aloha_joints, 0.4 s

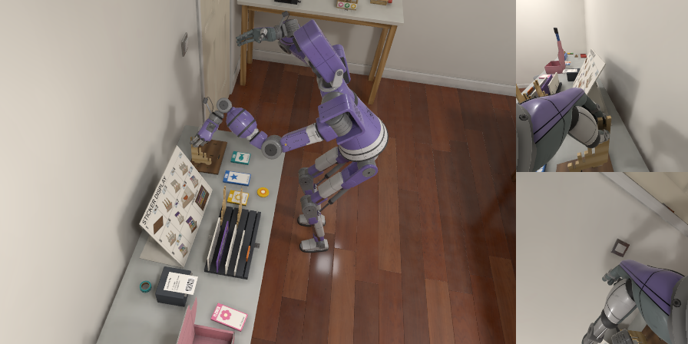R joints 97 58 -16 140 -121 82 -28, 458 -152 531, 58 81 6, 79 -54 -29, 96, tips 15 -12 123, 21 106 124, 4 106 125, -13 107 122. L joints 82 2 -32 74 -21 -101 109, 700 143 173, 57 -4 -82, -14 -99 -5, 2, tips 15 -37 124, 23 -54 125, 6 -54 125, -10 -43 56. Torso joints 406. Base. Camera 492 1613 1675, -4 -65 -76, -100 1 5
[1.424, 0.037, -0.559, 1.298, -0.368, -1.765, 1.902, 0.02, 0.015, -0.037, 0.124, 0.023, -0.054, 0.125, 0.006, -0.054, 0.125, -0.010, -0.043, 0.056, 1.685, 1.011, -0.285, 2.449, -2.112, 1.427, -0.496, 1.00, 0.015, -0.012, 0.123, 0.021, 0.106, 0.124, 0.004, 0.106, 0.125, -0.013, 0.107, 0.122, 0.406, 0.000, 0.000, 0.000]

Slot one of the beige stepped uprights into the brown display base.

[1.426, 0.028, -0.561, 1.237, -0.384, -1.737, 1.929, 0.00, 0.016, -0.047, 0.120, 0.022, -0.049, 0.123, 0.006, -0.048, 0.122, -0.010, -0.043, 0.056, 1.685, 1.012, -0.285, 2.450, -2.111, 1.427, -0.496, 1.00, 0.015, -0.012, 0.123, 0.021, 0.106, 0.124, 0.004, 0.106, 0.125, -0.013, 0.107, 0.122, 0.406, 0.000, 0.000, 0.000]
